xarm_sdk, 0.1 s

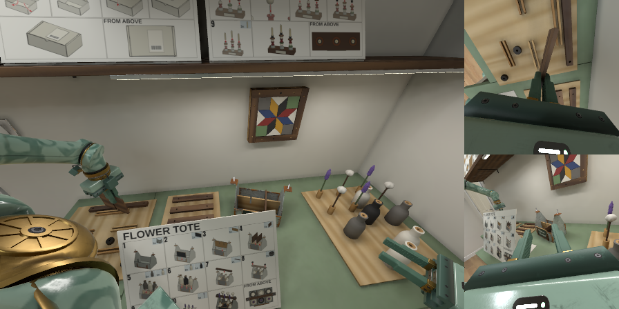R 495 -145 1046, 21 98 0, 98 -21 -2, 40. L 205 659 970, 0 0 -100, 96 29 0, 5. Base. Head 35 34. Camera 117 51 1459, 68 48 -56, 57 -82 0
right.set_servo_cartesian([494.9, -145.0, 1045.9, -82.7, -88.8, -19.7])
right.set_gripper_position(311)
left.set_servo_cartesian([205.1, 659.4, 970.2, 179.8, -0.1, 106.6])
left.set_gripper_position(38)
base.move(0.0, 0.0, 0.0)
head.move(35.0, 34.0)

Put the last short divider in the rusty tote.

right.set_servo_cartesian([495.4, -145.2, 1046.0, -82.6, -88.8, -19.8])
left.set_servo_cartesian([240.2, 620.5, 985.8, 179.7, 0.4, 99.6])
left.set_gripper_position(0)
head.move(34.9, 34.1)
